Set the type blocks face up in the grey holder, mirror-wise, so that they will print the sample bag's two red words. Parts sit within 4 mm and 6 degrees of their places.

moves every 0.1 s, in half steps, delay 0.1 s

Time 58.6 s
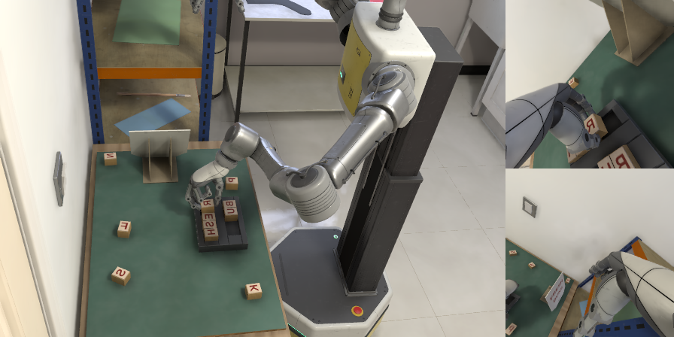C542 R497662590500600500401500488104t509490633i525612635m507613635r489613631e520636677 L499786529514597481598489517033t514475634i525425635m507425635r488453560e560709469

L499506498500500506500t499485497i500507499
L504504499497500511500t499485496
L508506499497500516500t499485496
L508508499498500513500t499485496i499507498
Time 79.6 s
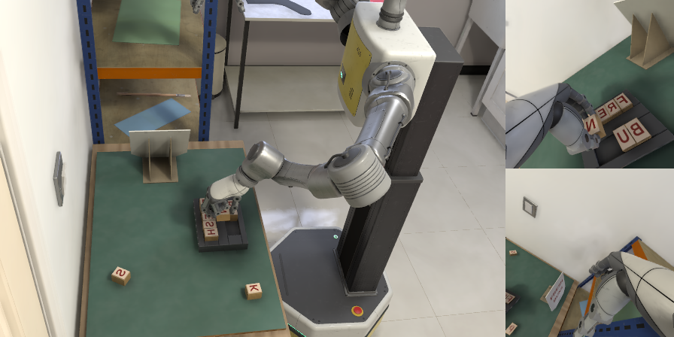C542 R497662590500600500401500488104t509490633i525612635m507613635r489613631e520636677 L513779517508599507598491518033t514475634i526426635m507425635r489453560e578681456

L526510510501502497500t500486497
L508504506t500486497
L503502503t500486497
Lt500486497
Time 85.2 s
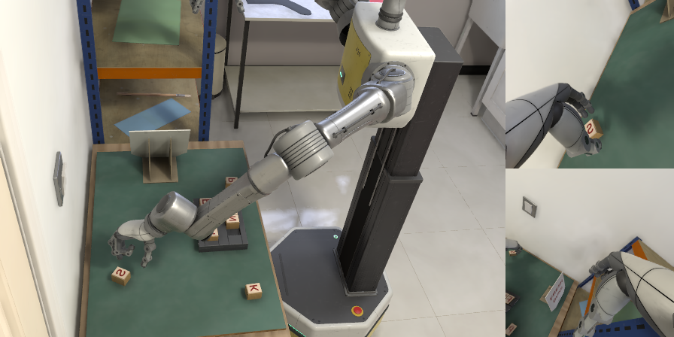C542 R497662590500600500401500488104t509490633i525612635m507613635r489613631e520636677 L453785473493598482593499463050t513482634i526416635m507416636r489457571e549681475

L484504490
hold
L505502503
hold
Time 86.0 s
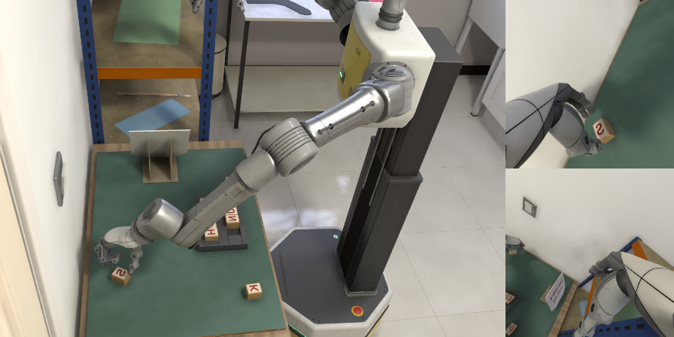C542 R497662590500600500401500488104t509490633i525612635m507613635r489613631e520636677 L447787470493598481593500464050t513482634i526416635m507416636r489457571e544685480

hold
L504496501
L505496503
L505496503
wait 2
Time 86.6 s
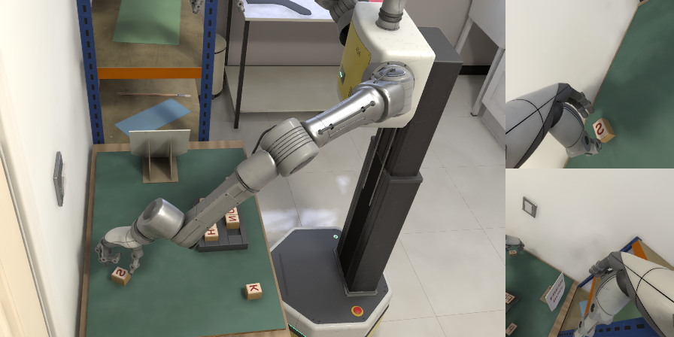C542 R497662590500600500401500488104t509490633i525612635m507613635r489613631e520635677 L448787470493598481593500464050t513482634i526416635m507416636r489457571e544685480

hold
L505512503498502501500
L505526503t500498500i500502500m500502500
L505534503t501495500i500505500m500506500
L503530501501500502500
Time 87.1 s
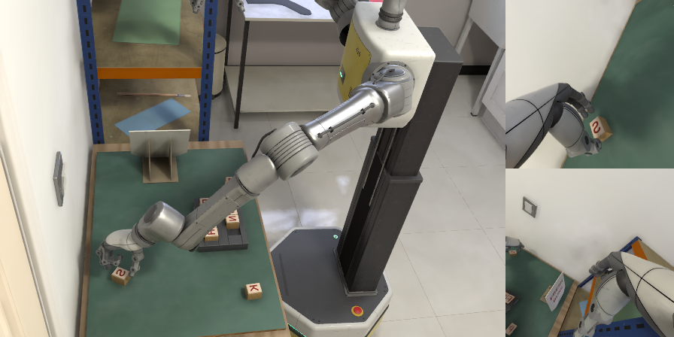C542 R497662590500600500401500488104t509490633i525612635m507613635r489613631e520636677 L448790470493598480593499463049t513482634i526417635m507417636r489457571e544687479

L503520501t501495500i500505500m500506500
L503510503t501496500i500505500m500506500
Lt501496500i500505500m500506500
Lt501496500i500505500m500501499
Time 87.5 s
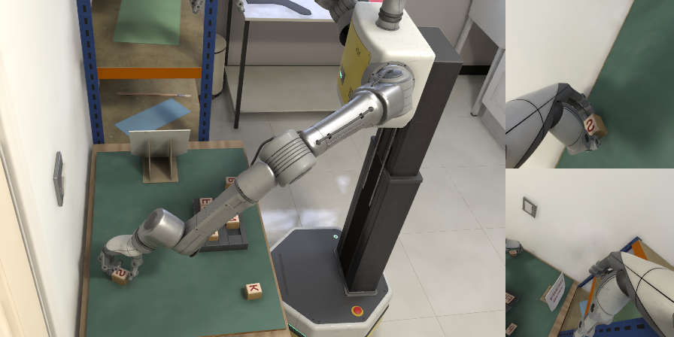C542 R497662590500600500401500488104t509490633i525612635m507613635r489613631e520635677 L448794469492598481593500463036t514476634i526423635m507424636r489457571e545693480

L505486503t500499500i500501500m500502499
L503470503t500494499i499502500m500504499r500500499
L503444501t501489497i499505498m500507498r500500497
L508430504t501484496i499507498m500508497
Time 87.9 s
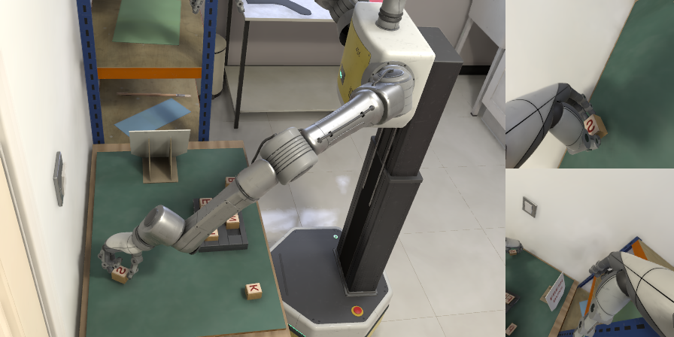C542 R497662590500600500401500488104t509490633i525612635m507613635r489613631e520635677 L448791470492598481593500463035t514476634i526425636m507425636r489457571e545690479

L526436515499494498500t501485496r500500497
L549456528499490496500t501485497i499507499m500508498r500500497
L578476548499484496500t501485497r500500497
L602490562501478496500t501486497r500500497
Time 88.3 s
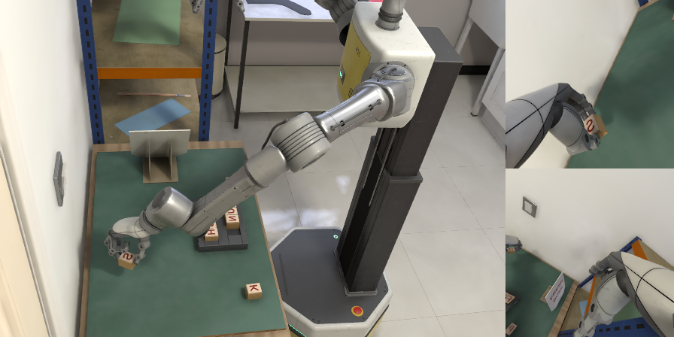C542 R497662590500600500401500488104t509490633i525612635m507613635r489613631e520635677 L454780473494598479595499468033t514475634i525425635m507426635r489457567e549678475

L617498572500474494500t501486497r500499497
L620500575500474494500t501485497r500499497e550488467
L621502577500474494500t501485497r500499497e539488477
L619502577500474494500t501485497r500499498e529492485
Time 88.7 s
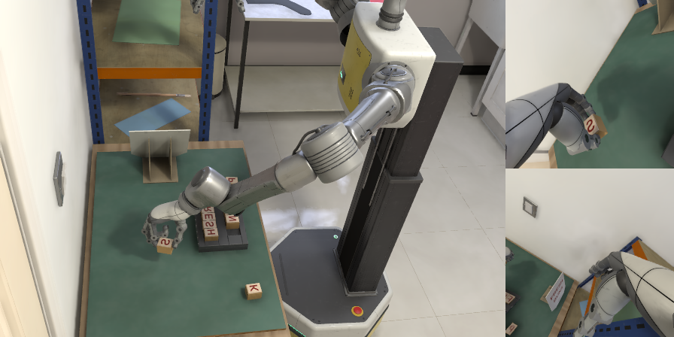C542 R497662590500600500401500488104t509490633i525612635m507613635r489613631e520636677 L477779487500598479599497485033t514475634i525426635m507426636r489456563e564673465

L620504575499474492500t501485497e520500490
L620506573499474492500t501485497r500499499e512506492
L617506572500476494500t501485497r500499499e501508497
L612506567500476494500t501485497r499498499
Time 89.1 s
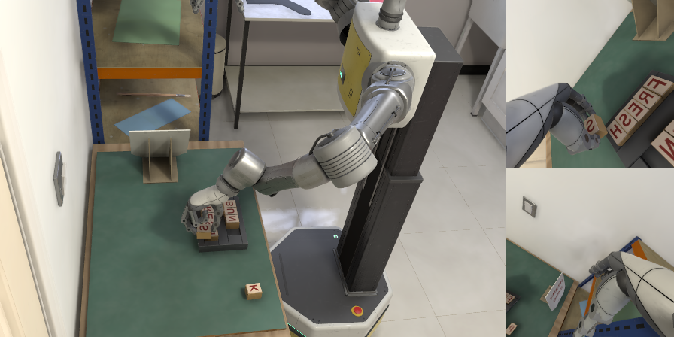C542 R497662590500600500401500488104t509490633i525612635m507613635r489613631e520636677 L502780502507598479600494504033t514475634i525426635m507426636r489455561e570673461

L591508555500480494500t501485497
L568506541500486494500t501485497
L540506525501492496500t501485497
L519502513t501485497
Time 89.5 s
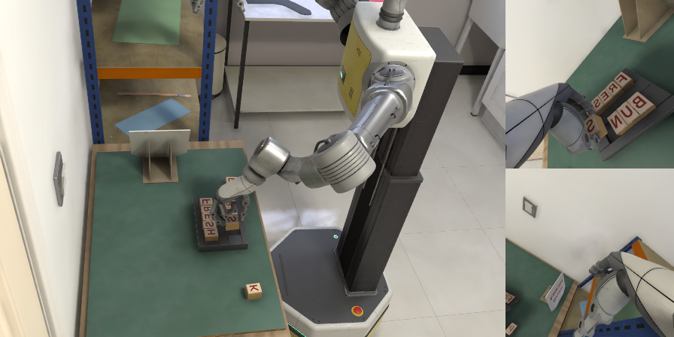C542 R497662590500600500401500488104t509490633i525612635m507613635r489613631e520636677 L519781512512597481598491516033t514475634i525426635m507426636r488453560e570676461

L506502506t501485497
L503500503499500498500t501485497
Lt501485497
Lt501485497
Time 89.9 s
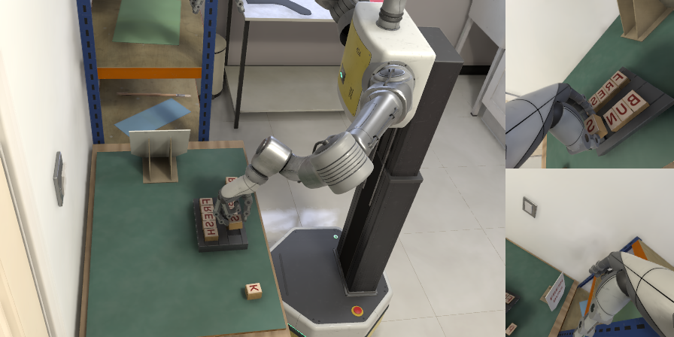C542 R497662590500600500401500488104t509490633i525612635m507613635r489613631e520636677 L520781513513597481598490517033t514475634i525426635m507426636r488453560e569677461

Lt501485497i500507498
Lt500485497
Lt500485497
Lt501485497i499506499
L501498502t501485497
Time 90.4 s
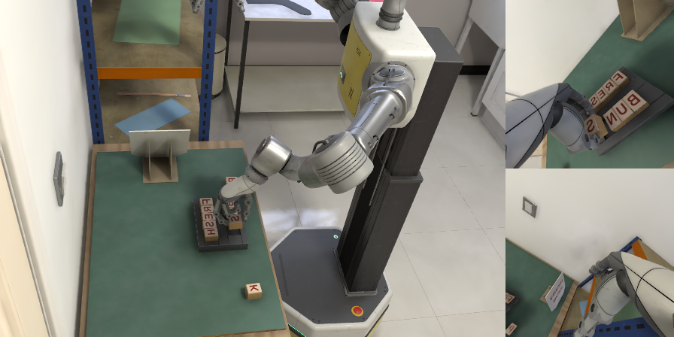C542 R497662590500600500401500488104t509490633i525612635m507613635r489613631e520636677 L520781513513597481598490517033t514475634i526426635m507426636r488453560e569677461

Lt501485497
Lt501485497
L501498502t501485497m499508497
Lt501485497
Lt501485497
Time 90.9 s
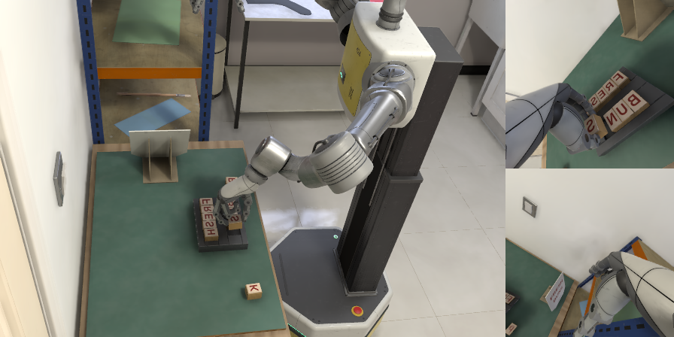C542 R497662590500600500401500488104t509490633i525612635m507613635r489613631e520636677 L519781513513597481598490517033t514475634i526426635m507426636r488453560e569677461

L503506503t501485497
L503518503502498499500t501485497
L501524504t501485497
L500522506t501485497e483514507
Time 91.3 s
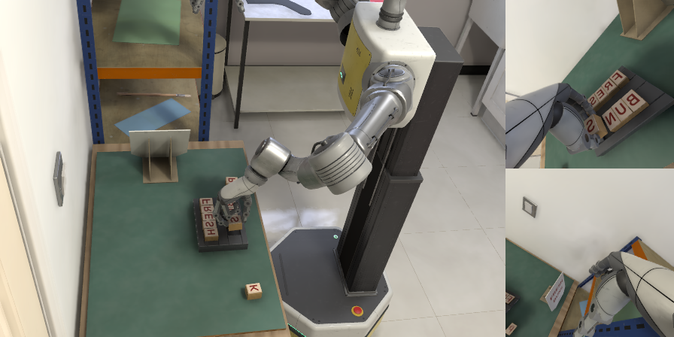C542 R497662590500600500401500488104t509490633i525612635m507613635r489613631e520636677 L520783513514597482598489517033t514475634i526426635m507426636r488453560e568679461

L501516508t501485497e482510510
L502512506t501485497
L501506502499500503500t501485497
L501502502499500504500t501485497
